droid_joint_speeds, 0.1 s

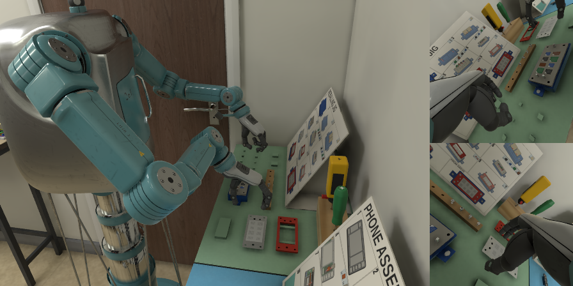R joints 41 26 -79 103 5 -87 91, 422 -99 67, 2 0 -100, 96 -27 2, 67, tips 15 6 125, 21 89 126, 4 88 125. L joints 27 36 -39 90 50 -53 -12, 482 199 72, 0 0 -100, -77 64 -1, 8, tips 18 -31 106, 18 -64 108, 6 -43 74. Torso joints 459. Base. Camera 328 -820 624, 1 89 -45, 100 -4 -6

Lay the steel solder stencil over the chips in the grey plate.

[-0.06, 0.40, 0.10, 0.04, 0.08, 0.36, -0.15, 0.34, 0.000, -0.009, 0.000, 0.000, 0.000, 0.000, 0.000, 0.000, 0.000, 0.00, 0.00, 0.00, -0.01, 0.01, 0.00, -0.01, 0.92, 0.000, 0.000, 0.000, 0.000, 0.000, 0.000, 0.000, 0.000, 0.000, 0.000, 0.000, 0.000, 0.00]
